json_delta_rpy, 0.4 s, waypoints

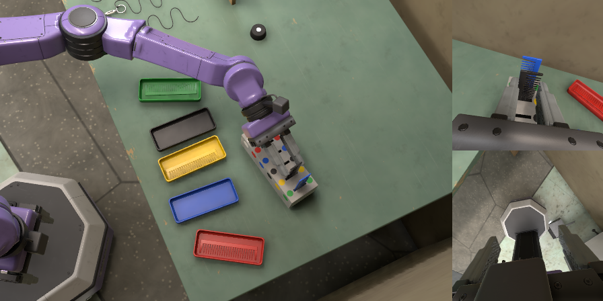R 356 -84 216, 0 0 -100, 0 -100 0, 94. L 793 172 103, 61 -67 -42, -74 -67 0, 29. Camera 694 -160 1098, -4 33 -94, 99 15 1

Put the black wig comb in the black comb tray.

{"left": {"position": {"x": -4.1, "y": -1.0, "z": 61.0}, "rotation": {"roll": -0.1, "pitch": 1.3, "yaw": 0.5}, "grip": 0.26}}
